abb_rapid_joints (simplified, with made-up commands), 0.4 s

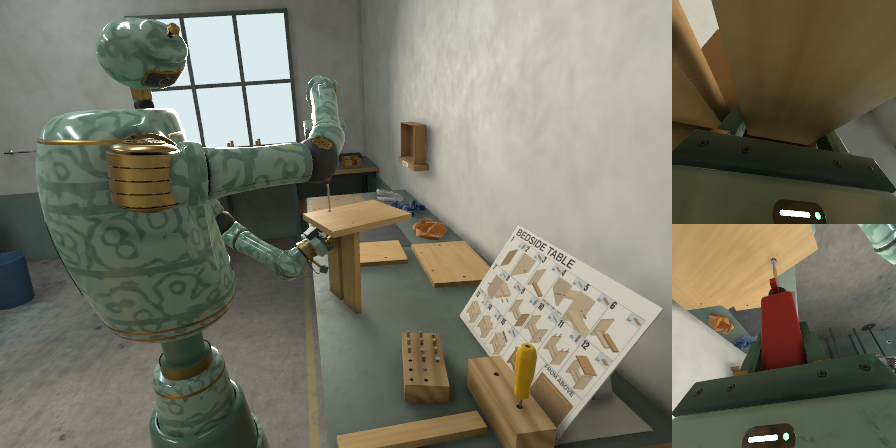R joints 85 -10 -57 69 106 -108 29, 469 174 1267, 12 48 -87, -98 22 -1, 42. L joints 21 23 -63 86 -73 -88 143, 494 149 1069, 87 11 48, -13 99 0, 76. Torso joints 461. Base. Camera 116 -896 1443, 31 89 -32, 93 -35 -7
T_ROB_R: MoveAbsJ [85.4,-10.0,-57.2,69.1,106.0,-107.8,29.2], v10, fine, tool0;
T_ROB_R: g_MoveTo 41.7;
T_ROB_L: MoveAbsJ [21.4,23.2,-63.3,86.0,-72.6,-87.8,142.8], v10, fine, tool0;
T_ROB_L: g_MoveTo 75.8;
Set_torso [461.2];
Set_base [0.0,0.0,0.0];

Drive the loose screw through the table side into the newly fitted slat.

T_ROB_R: MoveAbsJ [84.9,-9.9,-57.8,69.4,104.8,-107.1,30.9], v20, fine, tool0;
T_ROB_R: g_MoveTo 31.4;
T_ROB_L: MoveAbsJ [21.2,22.3,-62.7,85.8,-72.1,-88.5,142.2], v10, fine, tool0;
T_ROB_L: g_MoveTo 65.5;
Set_base [0.1,0.1,0.0];
